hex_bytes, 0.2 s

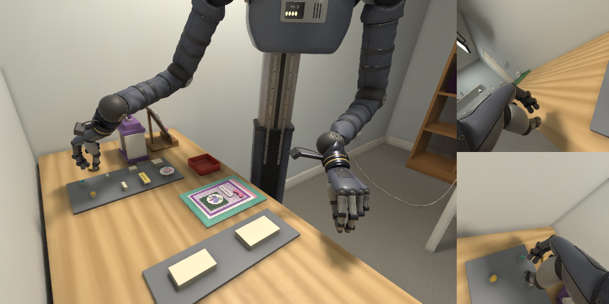R -418 389 664, -5 100 2, -96 -6 28, 21, tips 15 29 125, 23 65 126, 6 65 125, -10 40 66, -21 39 60. L 272 403 439, 1 88 -48, 4 48 88, 13, tips 15 -33 125, 24 -60 126, 6 -60 125, -10 -41 66, -21 -39 60. Base. Camera 477, 1 45 89, 100 -2 0

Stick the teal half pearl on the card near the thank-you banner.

83891E8A08207D69B7C84800800800800800800800800800800800800800800800800800800800800800DD8800800800800800800800800800800800800800800800800800800
